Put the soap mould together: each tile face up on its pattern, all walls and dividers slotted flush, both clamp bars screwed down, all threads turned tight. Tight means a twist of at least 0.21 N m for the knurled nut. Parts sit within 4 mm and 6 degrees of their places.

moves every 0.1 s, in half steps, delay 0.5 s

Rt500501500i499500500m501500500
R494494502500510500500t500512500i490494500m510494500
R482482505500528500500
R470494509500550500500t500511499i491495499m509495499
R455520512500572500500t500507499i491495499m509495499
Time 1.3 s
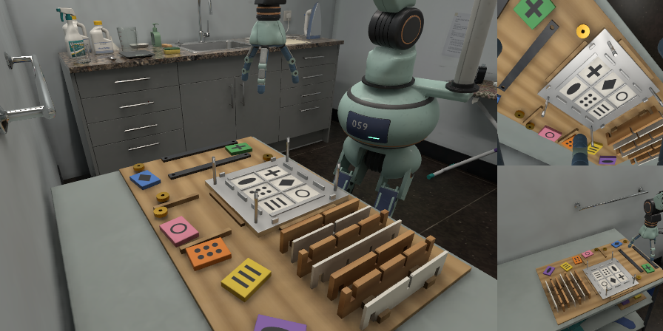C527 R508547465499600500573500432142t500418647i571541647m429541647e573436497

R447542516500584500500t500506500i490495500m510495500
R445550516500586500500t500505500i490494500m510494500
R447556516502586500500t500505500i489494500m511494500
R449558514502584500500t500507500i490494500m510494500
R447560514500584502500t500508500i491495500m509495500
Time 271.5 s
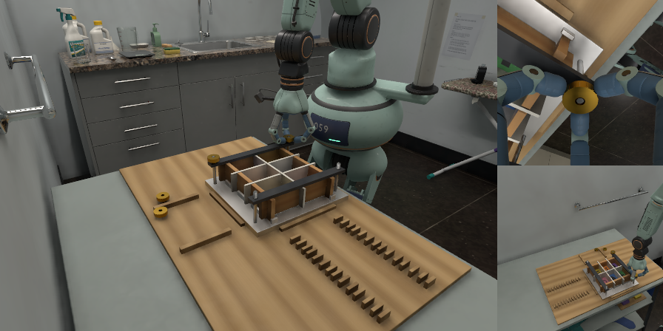C527 R523587455499600500581501559028t500478633i519511633m481511633e541442475

R500500500500608500500t500505497i492496496
R500500502500608500500i491496495m508496496
R500500502500606500500t500505497m508495495
R500500500500606500500
R500500500500606500500
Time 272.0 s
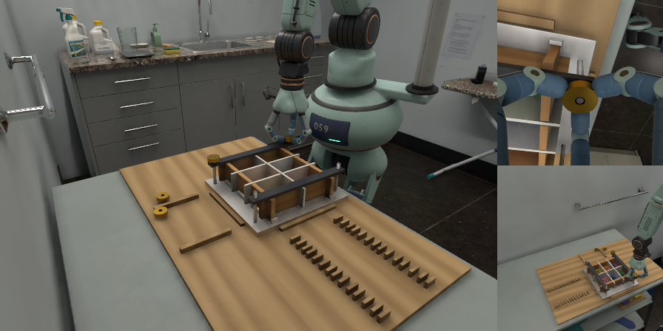C527 R523587455499600500599501511025t500479632i518510632m482510632e541442475

R500500502500608500500
R500500502500606500500
R500500500500606500500
R500500500500608500500
R502498500500608500500
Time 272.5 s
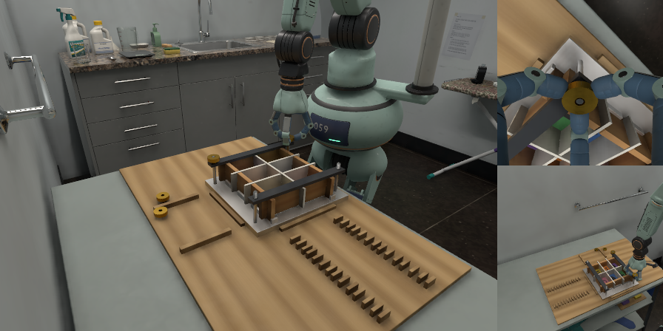C527 R523587455499600500563500422024t500479632i517510632m483509632e541442475

R502500500500606500500
R500500500500608500500
R500498500500606500500
R502500500500606502500
R502500500500606502500
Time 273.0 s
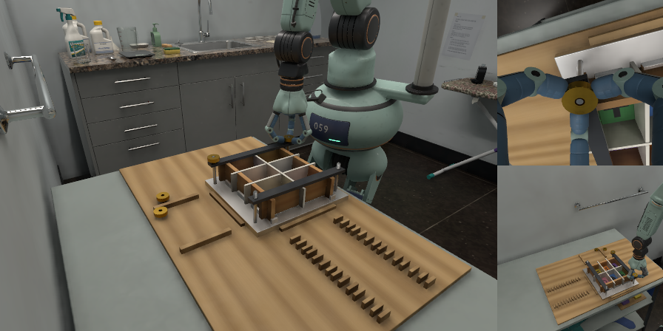C527 R523588455500600500467500406024t500480632i517510632m483509632e541442475

R500500500500608500500
R500500500500608500500
R502500500500606500500
R500500500500606500500
R500500500500608500500
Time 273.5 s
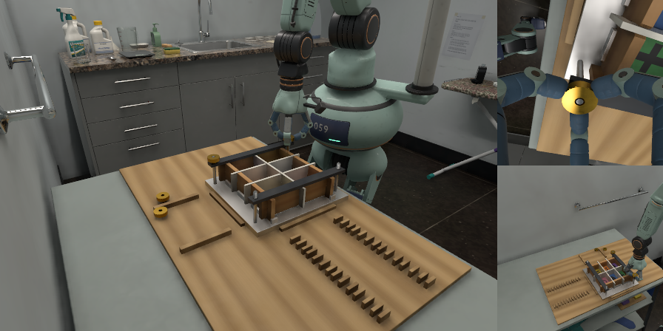C527 R523588455500600500403500477024t500480632i517510632m483509632e541442475

R500500498500608502500
R500500500500606502500
R500500500500606500500i492495495m509496495
R500500500500608500500
R500500500500600500500
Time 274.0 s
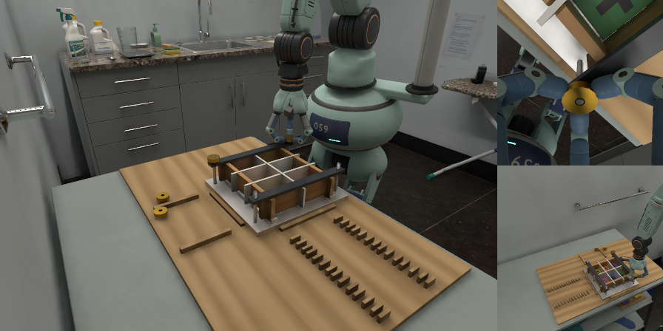C527 R523588455500600500429500571024t500480632i517510632m483509632e541442475

R500500500500564500500
hold
hold
R498500500500500500500
Rt500504498i493496496m506497496
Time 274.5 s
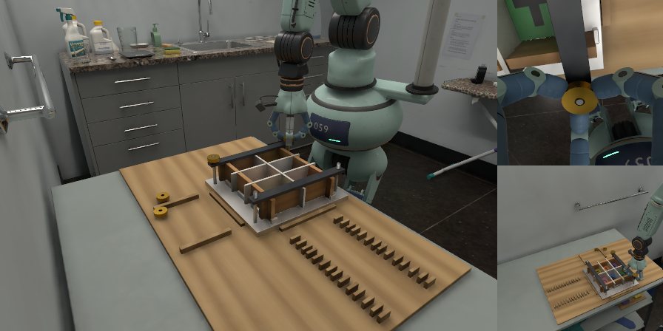C527 R523588455500600500522500598024t500479632i517509632m483509632e541442475

R500498500500496500500t500501500i498499499m502499499
R500500500500486500500t500499500i501500500m499500500
R498500500500450500500t500497500i503501500m498502500
R498500500500410500500t500495500i504502500m496503500
R500500500500394500500
R500500500500390500500i503502500
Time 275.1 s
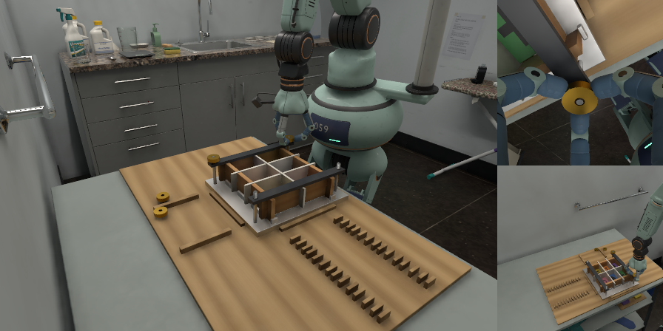C527 R523588455500600500548500588024t500479632i517509632m483509632e541442475

R500500500500392500500
R500500500500390498500m499501500
R500500500500390498500i501501500
R500500500500392500500
R500500500500390500500
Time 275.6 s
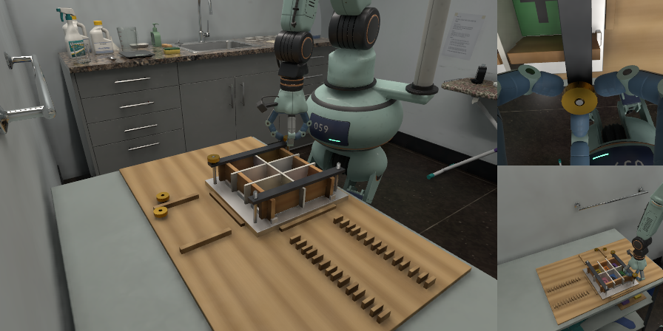C527 R523588455499600500492500600033t500475632i521511632m479512632e541442475

R500500500500388500500
R500500500500390500500
R500500498500390500500
R500500498500392500500
R500500500500392498500
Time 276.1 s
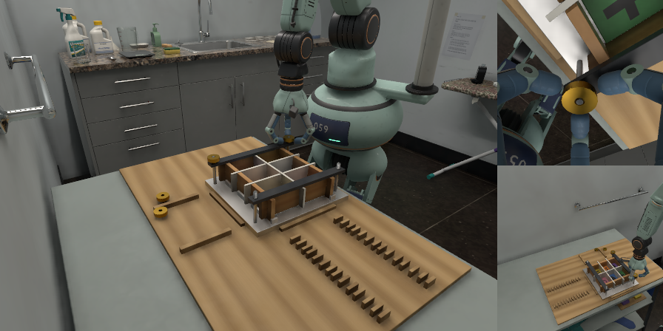C527 R523588455500600500410500544036t500474632i523513633m478513632e541442475

R500500500500390498500
R500500500500390500500
R500500500500388500500
R500500500500388500500
R500500500500390500500
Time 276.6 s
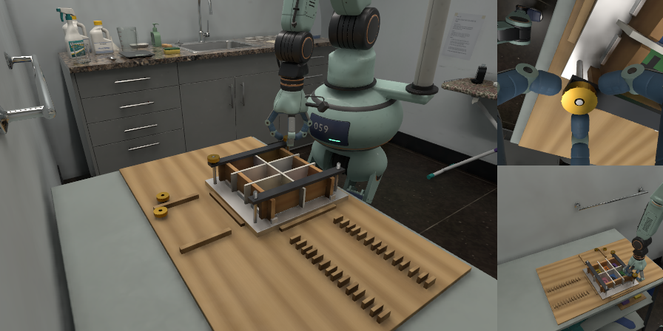C527 R523588455499600500417499444037t500474632i523513633m477513632e541442475

R500500500500388500500
R500500500500388500500
R500500500500392500500
R500500500500390500500
R500500500500390500500
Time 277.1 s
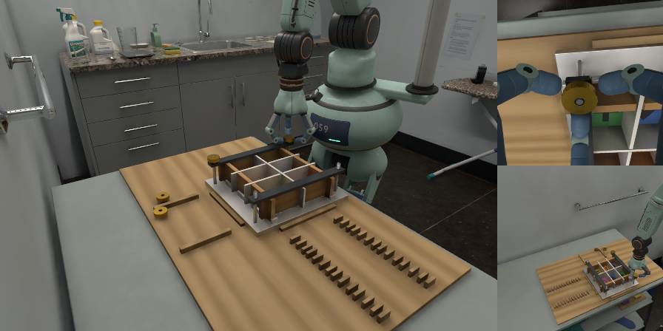C527 R523588455500600500506500400037t500474632i523513633m477513632e541442475

R500500500500392500500
R500500500500390500500
R500500500500392500500
R500500500500398500500
R500500500500436500500
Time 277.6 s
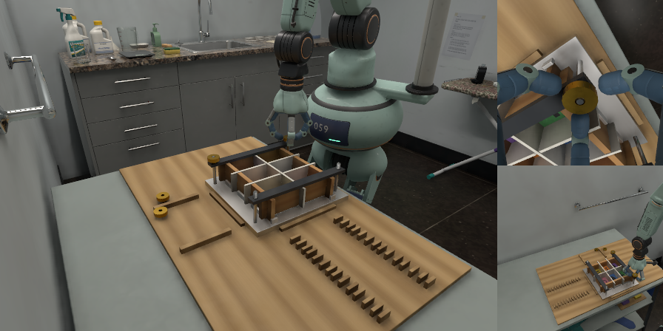C527 R523588455500600500590500456037t500474632i523513633m477513632e541442475

hold
hold
R500500500500500500500
hold
Rt500505500i496498500m504498500
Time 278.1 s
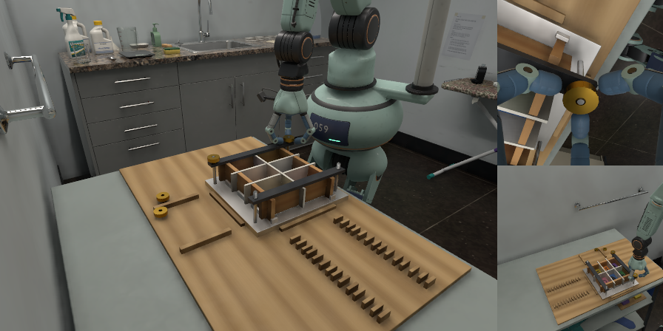C527 R523588455500600500585500553037t500474632i523513633m477513632e541442475

R500500500500502500500
R500500500500506500500t500505500i496498500
R500500500500510500500t500503500i496498500m504498500
R500500500500514500500t500502500i498499500m504498500
R500500500500524500500t500498501i500501500
R500500500500538500500t500501499i495498497m503498498
R500500500500566500500t500504497i492495495m506495495
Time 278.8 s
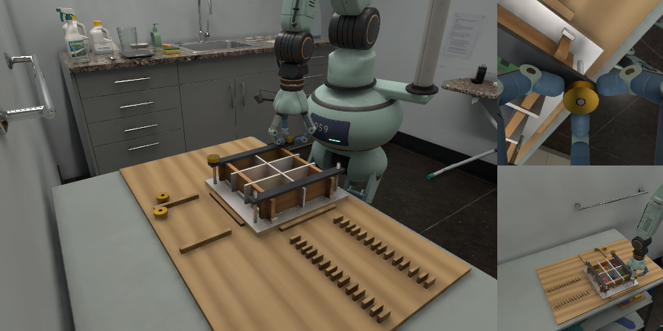C527 R523588455500600500579500561031t500477632i521512633m480512632e541442475

R498500500500592500500t500506496i491494494m507494494
R498500500500604500500t500506496i491495495m508494494
R498500500500608500500t500506497i491495495m509493494
R498500500500608500500t500507496i491494494
R498498500500608500500m509493494
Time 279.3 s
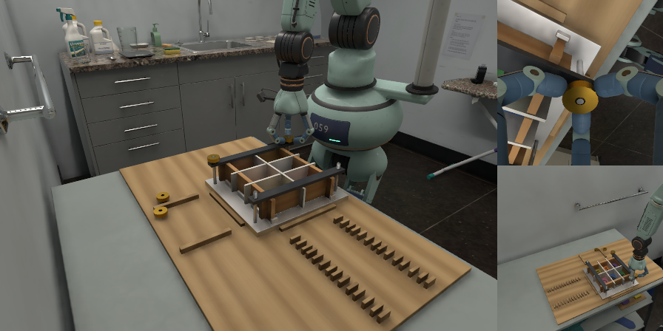C527 R523588455500600500590500544027t500478633i519511633m483511633e541442475

R498498500500606500500
R500500500500604500500
R500498502500606500500
R500498502500606500500
R500500502500606500500
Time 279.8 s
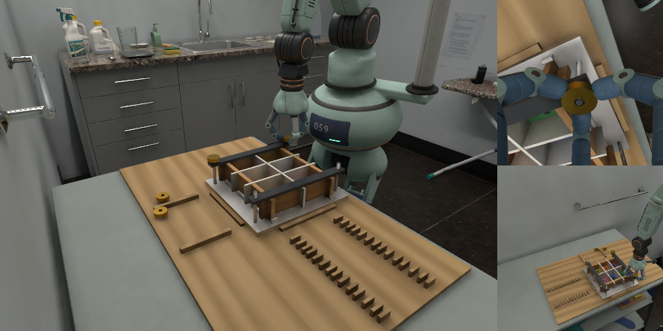C527 R523588455500600500588500453023t500480632i516510631m484511631e541442475

R500500502500606500500
R500498500500606500500
R502498500500606500500
R502500500500604500500
R502500500500608500500
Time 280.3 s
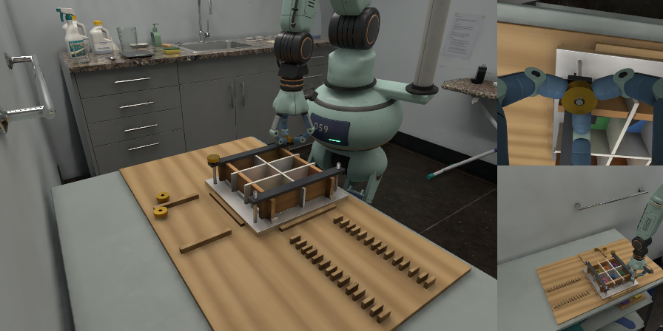C527 R523588455500600500507500400023t500480632i516510631m484511631e540442475

R502498500500606500500
R502498500500606500500
R502500500500608500500
R502500500500606500500
R502498498500606500500
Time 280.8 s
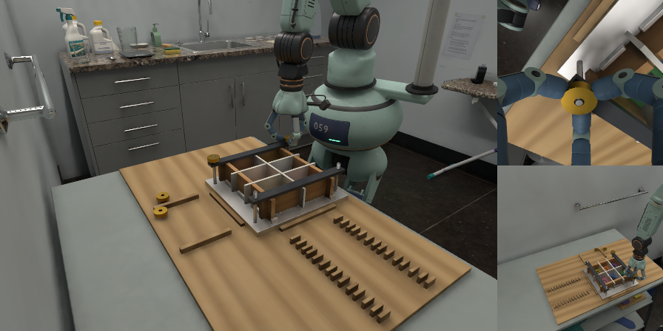C527 R523588455500600500419500441023t500480632i516510631m484511631e540442475

R502498498500606502500m508491494
R500500498502606502500
R500500498500606500500
R500498498500606500500
R498498498500608500500i489497495
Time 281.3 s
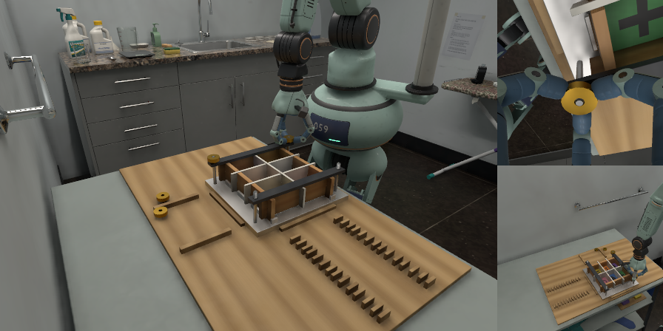C527 R523588455500600500407500537023t500480631i516510631m484511631e540442475

R500500500500606500500t500505497i489500495m506493495
R500500500500600500500t500505497i488503495m506489494
R502500500500564500500i487505495m506487493
Rm505486493
Ri486506495
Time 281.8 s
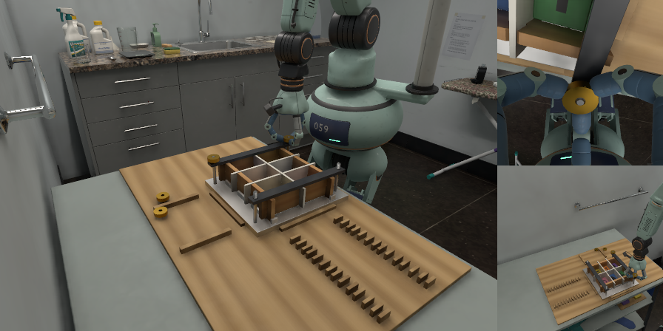C527 R523588455500600500481500598023t500480631i519507631m485511631e540442475

hold
Rt500504498i490502496m505491495
Rt500501499i497501499m501496499
Rt500499500i501501500m499500500
Rt500497500i502502500m497501500
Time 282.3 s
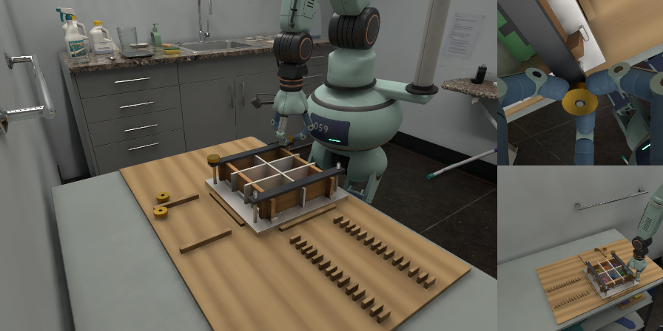C527 R523588455500600499546501589023t500481631i519503631m486514631e540442475

R500500500t500495500i504504500m495502500
R500500500500502500500t500491501i507508500m490502500
Rt500493501i506511501m491500501
Rt500496501i502508501m494499501
R500496500
R498478498500496500500
R496458498500486500500m499499500
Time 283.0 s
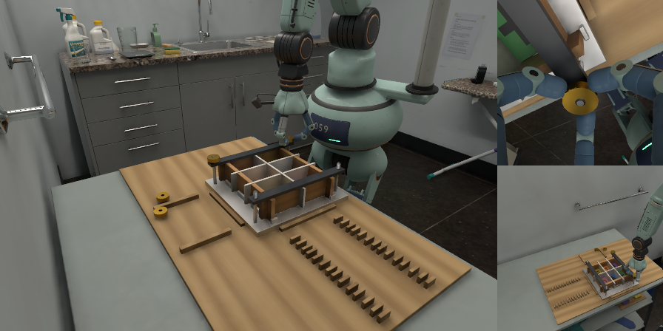C527 R523588455500600500546500589029t500477631i522504631m484515631e540442475

R488454493500458500500
R479460487500432500500
R475470483500420500500
R475480483500418500500
R475486485500418500500
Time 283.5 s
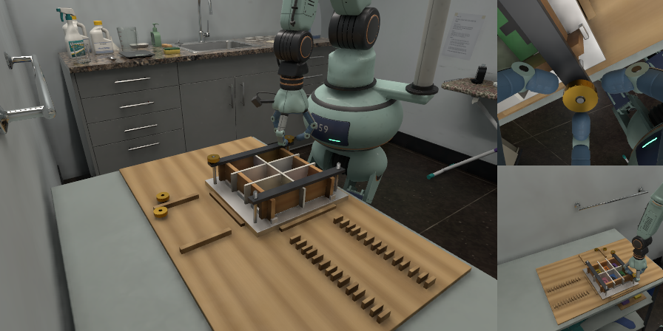C527 R523586455500600499546501589042t500471632i526514632m475515632e542441476

R475488485500416500500
R475490485500416500500
R475492485500416500500
R475494483500416500500
R475494483500416500500
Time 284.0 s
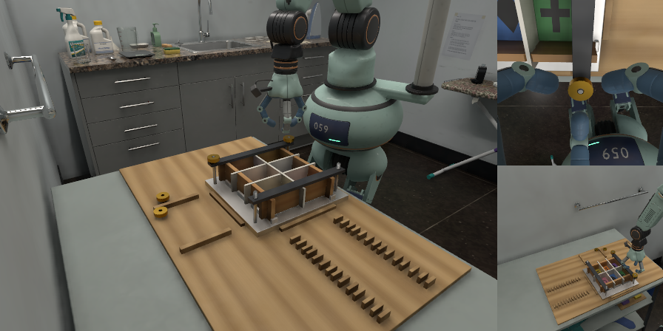C527 R517576452500600499488500599042t500471632i526514632m475514632e546437482

R475496485500418500500
R475496485500418500500
R475496485500418500500
R475498485500418500500
R475498485500416500500
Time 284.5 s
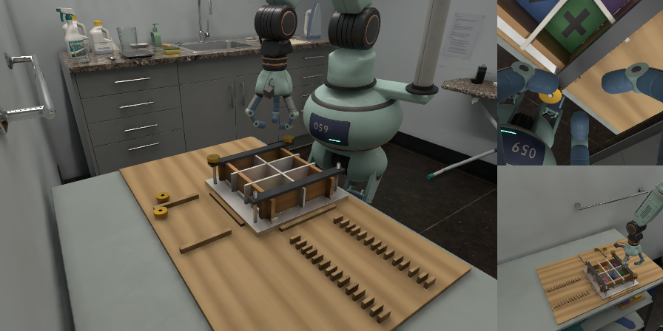C527 R510573447500600500420500560042t500471632i526514632m475514632e544438481

R475498483500416500500
R475500483500416498500
R477500485500416498500
R475500485498416500500
R475500485498418500500
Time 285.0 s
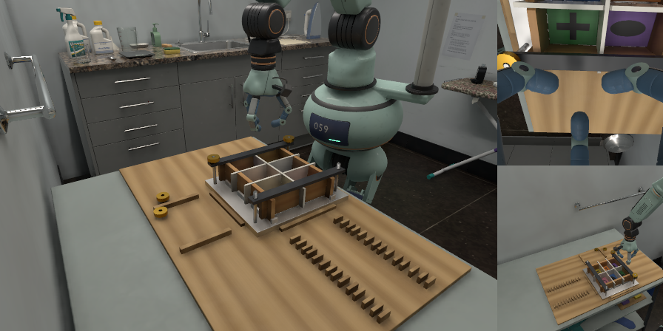C527 R503572443500600500401500486042t500471632i526514632m475514632e541440479

R475502485500416500500
R475502483500416500500
R475504485500418500500
R477504485498418500500
R477504485498416500500
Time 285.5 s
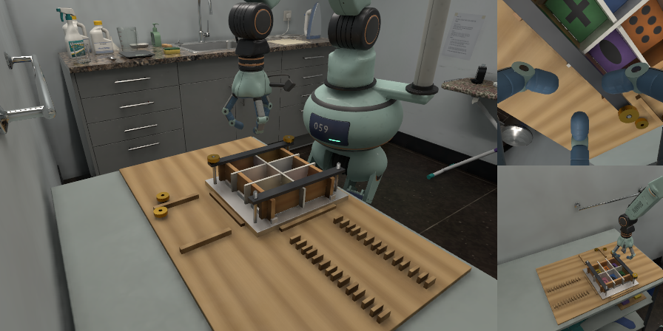C527 R496572439500600500441500419042t500471632i526514632m475514632e537443477

R475504485500414500500
R475504485500416500500
R475506483500416500500
R475506485498416500500
R475508485498416500500
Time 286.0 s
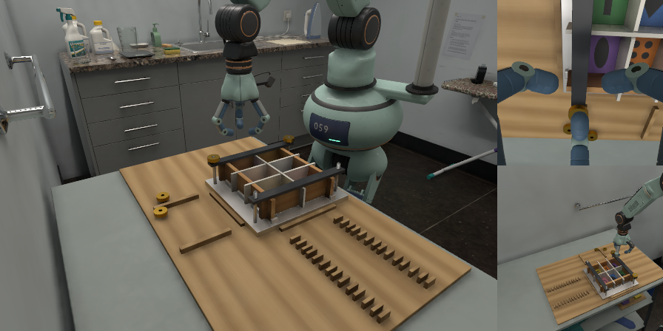C527 R490573435500600500515500401042t500471632i526514632m475514632e533446474

R475510485500416500500
R475510485500418500500
R475512485498418500500
R475516485498418500500
R479522487498426502500
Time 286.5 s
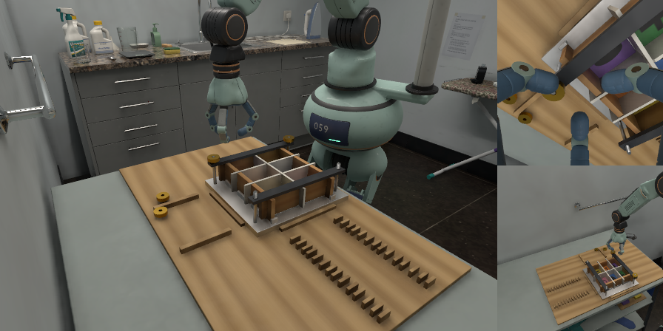C527 R483574430500600500581500442042t500471632i526514632m475514632e529451471

R484526489500440502500
R492516494500468500500
hold
hold
hold
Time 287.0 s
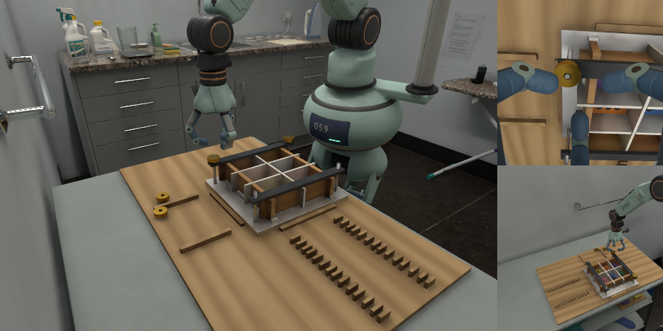C527 R476577426501600500599499517042t500471632i526514632m475514632e524456468

R498510500500500502500t500502500i499500500m502499500
R498522500t500505499i495498498m506497498
R500526500t500502500i498499500m502499500
R500524500t500505498i494497497m506497497
R500518500t500500501i499500500m501500500
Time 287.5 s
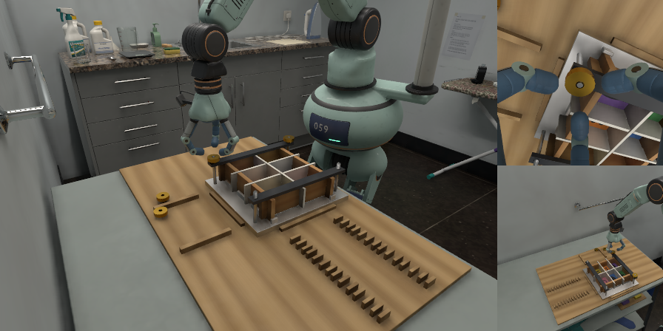C527 R473581425500600500590500543042t500471632i526514632m475514632e522460466

R500512500t500503499i495498499m505497498
Rt500498501i502501502m497502502
R500502500t500498501i502501502
Rm496502502
hold
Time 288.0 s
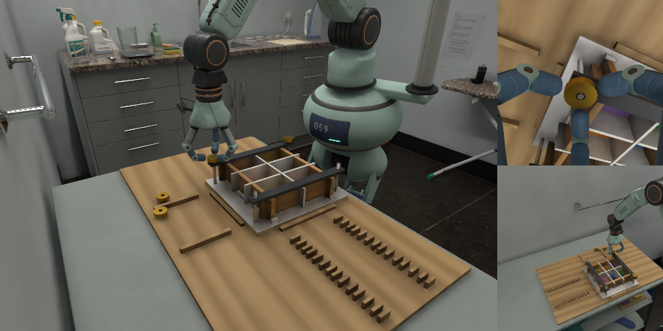C527 R473586425499600500590500543035t500474632i522513631m478512631e521462465

Rt500506500i496498500m504498500
R500500500500502500500
R500500500500506500500t500506500
R500500500500508500500t500503500i496497500m504498500
R500500500500512500500t500503500m499500500
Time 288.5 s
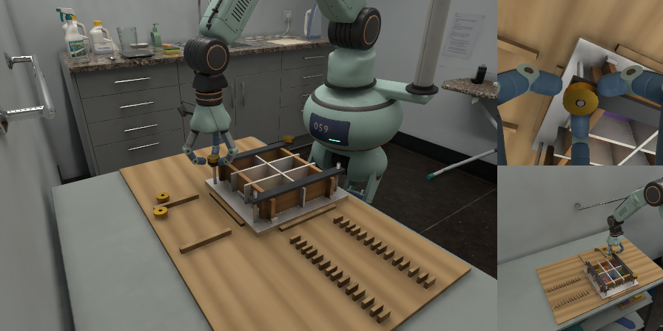C527 R473587425499600500590500543036t500474633i522513632m477513632e520463464

R500500500500524500500t500499499i499499499m502499499
R500500500500540500500t500502497i494497496m506496496
R500500498500566500500t500504496i492497494m509494494
R500500498500592500500i492497495m508494495
R498500500500602502500i491497496m507493495
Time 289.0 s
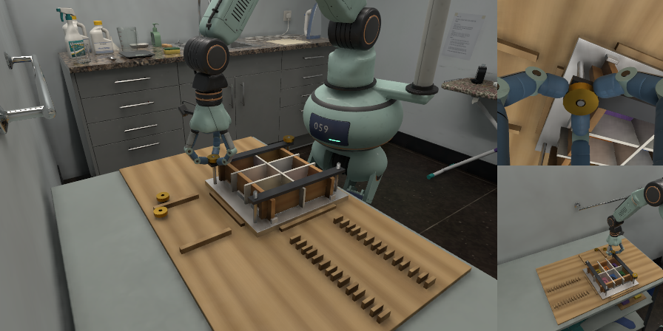C527 R473587425499600500592500539026t500480633i518511633m481511633e520463464

R498500500500604502500t500505497i490497495m507492495
R498498500498606500500t500506497i489496494m508491494
R498498500498604500500
R498500500500604500500m507490494
R498500500500604500500
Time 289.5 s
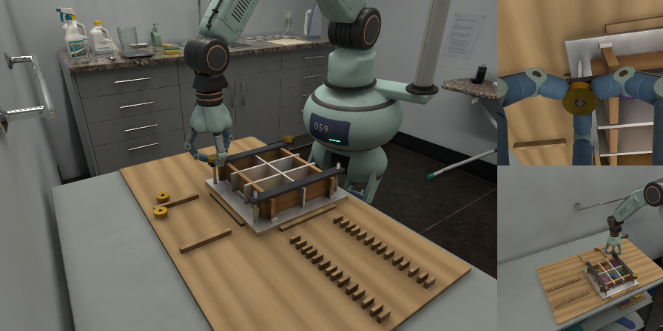C527 R473588425500600500598500481024t500481631i518509631m484512632e520463464

R498498500500606500500
R496498500500606500500
R496500500500606500500
R498500500498606500500
R498500502498604500500
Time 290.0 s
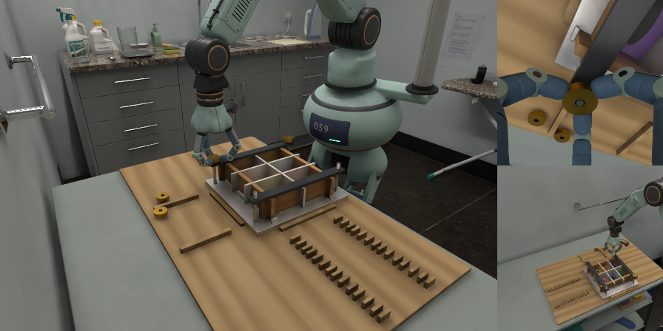C527 R474588425499600500539500408023t500481631i517509631m484512631e520463464

R498500502500606500500
R498500502500606500500i489498494m506490494
R498500502500606500500
R498500500500606500500
R500500500500608500500
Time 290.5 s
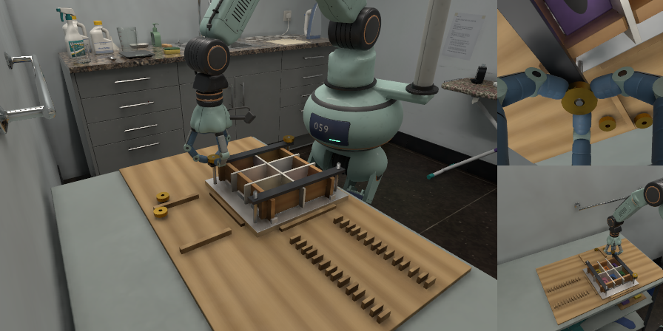C527 R473588425499600500444499417023t500480631i517508631m484511631e520463464

R500500500500604502500m505489495
R498500500500600502500
R500500502500564500500
R500500502i488504495m506489494
hold
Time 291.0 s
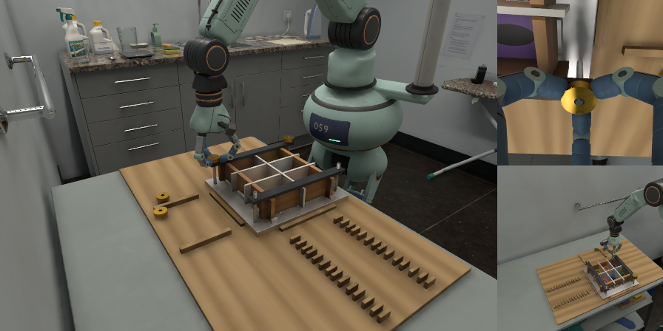C527 R473588425500600500400500501023t500479632i518508631m484509631e520463464

Ri491499496m504488494
R500500500500508500500
R500500500500536500500
R500500500500564500500
R500500500500576502500
